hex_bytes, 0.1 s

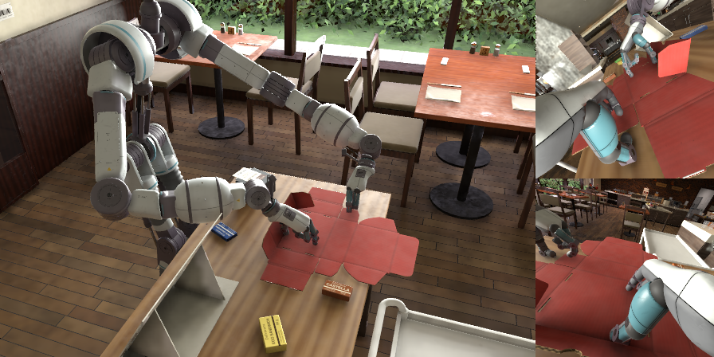R 101 1089 1307, 16 94 31, 88 0 -48, 60, tips 21 3 153, 21 113 155, 9 54 93. L 303 1105 1477, -10 97 -23, 33 25 91, 26, tips 25 -26 133, 25 -90 135, 8 -54 93. Base. Camera 1111, -1 54 84, 100 1 0

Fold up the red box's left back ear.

8008008008008008007E08008008008008008008008008007FE7CB815800800800C81800800800800800800800800800800800800
